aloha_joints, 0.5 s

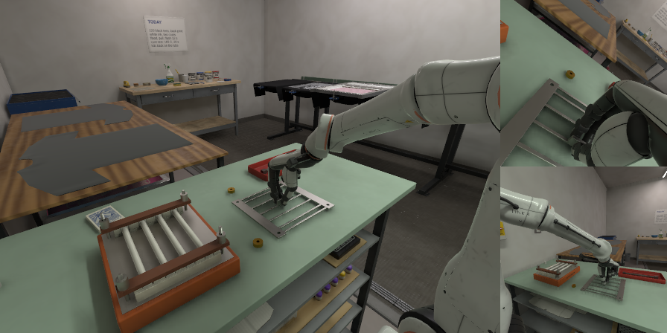R joints 23 -5 123 23 32 -53, 565 -137 28, 5 0 -100, 100 -2 5, 0, tips 21 54 176, 34 75 178, 9 76 177, -14 57 89, -30 56 81. Torso joints 351. Base. Camera 57 355 468, 73 -53 -42, -60 -80 -2
[0.408, -0.090, 2.143, 0.395, 0.566, -0.931, 0.00, 0.021, 0.054, 0.176, 0.034, 0.075, 0.178, 0.009, 0.076, 0.177, -0.014, 0.057, 0.089, -0.030, 0.056, 0.081, 0.351, 0.000, 0.000, 0.000]

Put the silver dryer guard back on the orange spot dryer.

[0.408, -0.121, 2.095, 0.307, 0.645, -0.877, 0.00, 0.025, 0.083, 0.164, 0.030, 0.060, 0.172, 0.008, 0.065, 0.171, -0.014, 0.059, 0.082, -0.030, 0.058, 0.075, 0.351, 0.000, 0.000, 0.000]
